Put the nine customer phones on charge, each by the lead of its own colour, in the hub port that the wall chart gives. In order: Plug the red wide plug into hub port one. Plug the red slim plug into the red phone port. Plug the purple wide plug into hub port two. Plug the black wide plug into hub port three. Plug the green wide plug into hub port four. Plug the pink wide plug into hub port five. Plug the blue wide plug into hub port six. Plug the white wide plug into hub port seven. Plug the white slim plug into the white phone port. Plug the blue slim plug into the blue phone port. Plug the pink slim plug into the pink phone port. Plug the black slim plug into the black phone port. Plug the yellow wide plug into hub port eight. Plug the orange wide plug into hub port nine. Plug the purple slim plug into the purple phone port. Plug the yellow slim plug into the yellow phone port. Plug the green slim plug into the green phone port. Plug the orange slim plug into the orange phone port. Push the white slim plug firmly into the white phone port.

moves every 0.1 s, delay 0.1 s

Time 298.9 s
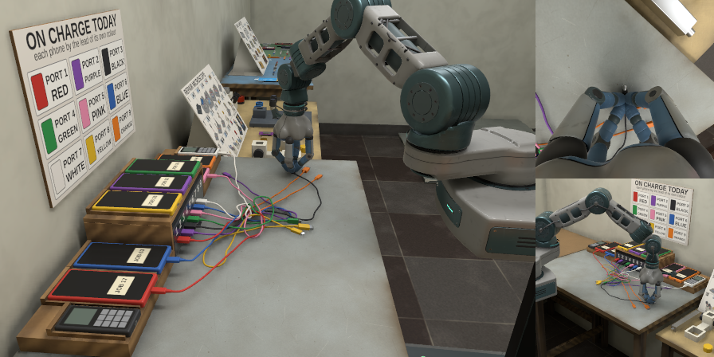C525 R516626543500600500597500475001t500489655i513500656m500509654r492500654e546518494

R500486499500499500500
R500477497500497501500
R500470493499495501500
R501460489499494501500
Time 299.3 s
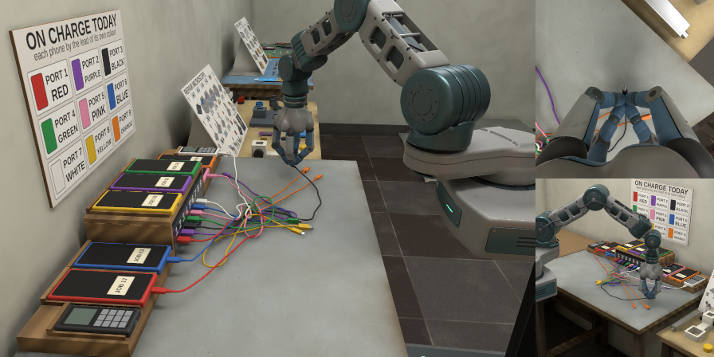C525 R516618542499600500597501477001t500489655i513500656m500509654r492500654e548514492

R501453486499492501500
R500450483499491501500
R500451480499490500500
R499453474499489500500
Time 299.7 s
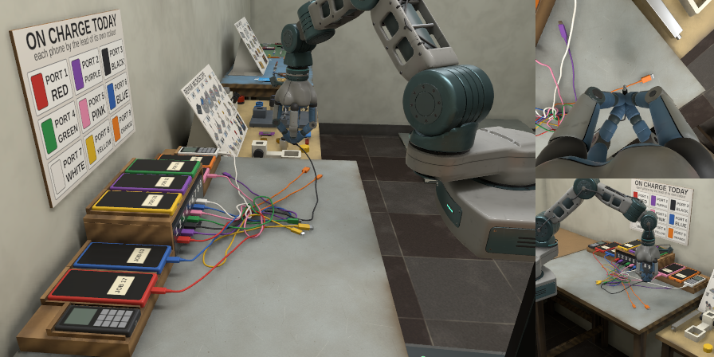C525 R517598536498600499599502489001t500489655i513500656m500509654r492500654e552504483

R498455469499488500500
R498458465499487500500
R497461463499486499500
R497464460499486499500
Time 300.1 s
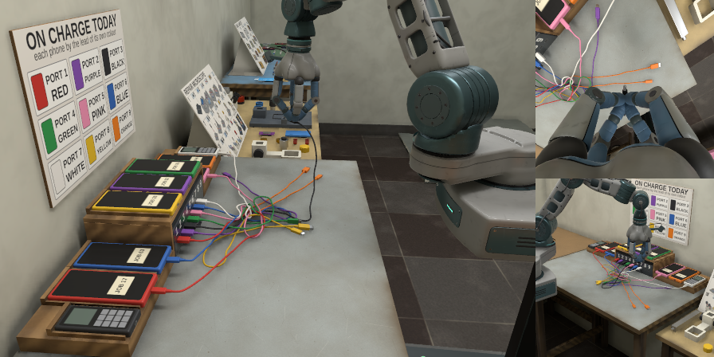C525 R516579522497600499600503508001t500489655i513500656m500509654r492500654e557494469

R496467457499486499500
R495471455499485500500
R494475452499484500500
R493480450499484499500
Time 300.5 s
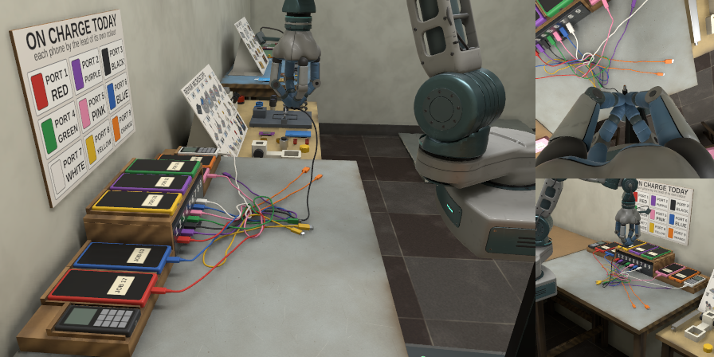C525 R514566504498600498596503529001t500489655i513500656m500509654r492500654e563488455

R492485448499484499500
R492491448499484499500
R492495447499485500500
R491500447500485500500e509501475
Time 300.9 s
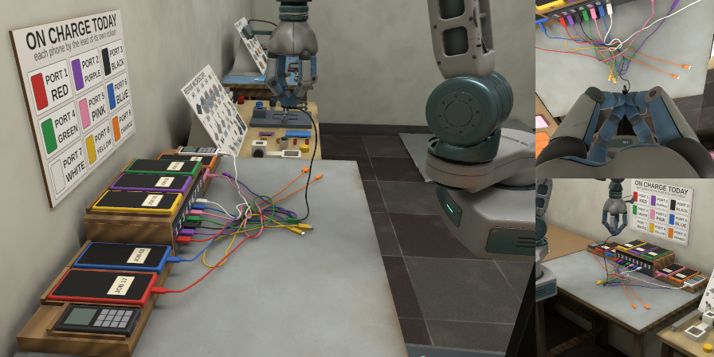C525 R511560481500600497586502551001t500489655i513500656m500509654r492500654e568486443

R490504447500485500500
R489507447499486500500
R488510449499487500500
R488514450500488500500
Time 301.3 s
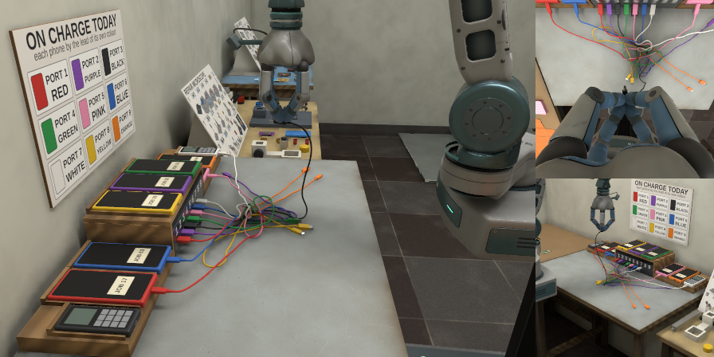C525 R506562459500600497573502568001t500489655i513500656m500509654r492500654e571486433

R487517451500490500500
R485521453499492500500
R484524455499493500500
R483527457500494501500
